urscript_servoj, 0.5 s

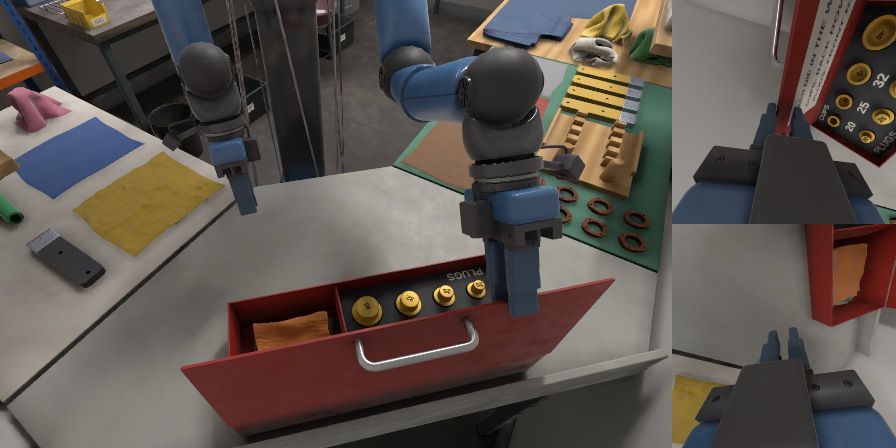R joints -19 8 120 -1 -106 -79, 502 -73 160, 36 11 -93, 92 11 37, 16. L joints 3 40 83 -3 -81 -86, 773 261 264, 65 8 -75, -75 -9 -66, 23. Torso joints 667. Base. Camera 947 58 625, -64 4 -77, 8 100 -2
servoj([-0.3325, 0.1458, 2.0990, -0.0120, -1.8550, -1.3745]) # right
rq_move(213) # right
servoj([0.0495, 0.6910, 1.4444, -0.0520, -1.4213, -1.5070]) # left
rq_move(192) # left
set_torso([0.667])
set_base([0.000, 0.000, 0.0000])

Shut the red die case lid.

servoj([0.0406, 0.5514, 1.6505, -0.0597, -1.4591, -1.5033]) # left
rq_move(206) # left
set_base([0.000, 0.000, 0.0001])
